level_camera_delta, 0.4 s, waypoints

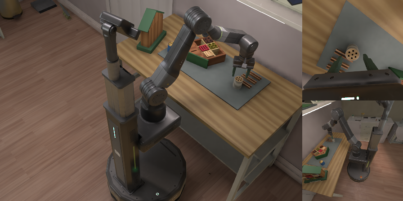R 512 1284 1326, 0 100 0, -98 0 18, 65. Base. Camera 1387, 0 75 66, 100 0 0

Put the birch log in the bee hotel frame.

R501500498500500500500 B500500500
